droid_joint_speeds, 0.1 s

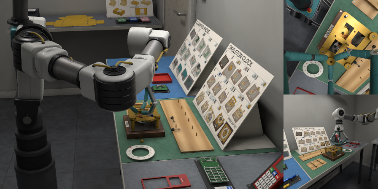R joints 92 59 -81 123 -90 96 -115, 410 -186 73, 0 0 -100, 100 -1 0, 17, tips 0 -14 166, 13 8 166, -13 7 167. Torso joints 260. Camera 180 -1413 683, 17 91 -38, 98 -19 -1

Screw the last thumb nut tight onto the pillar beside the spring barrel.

[0.07, -0.59, -0.01, -0.01, 0.01, 0.10, -1.08, 0.99, 0.000, 0.000, 0.000, 0.000, 0.000, 0.000, 0.000, 0.000, 0.000, 0.000]
